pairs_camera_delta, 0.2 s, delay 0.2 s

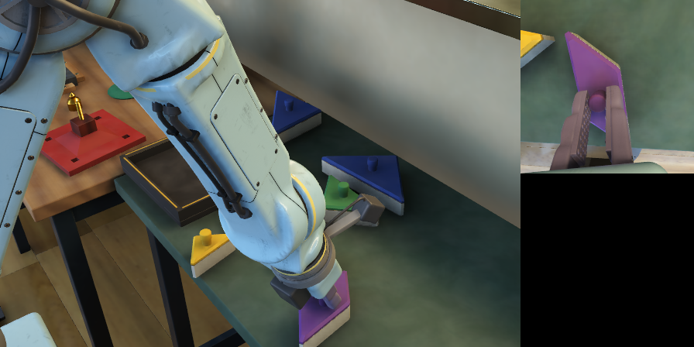R 80 144 752, 36 57 74, 70 36 -61, 15. Camera 600, -8 -82 -56

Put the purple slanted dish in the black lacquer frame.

position x=-1 y=-12 z=-8 rotation rx=+0.1 ry=+0.0 rz=+0.1 grip=-15
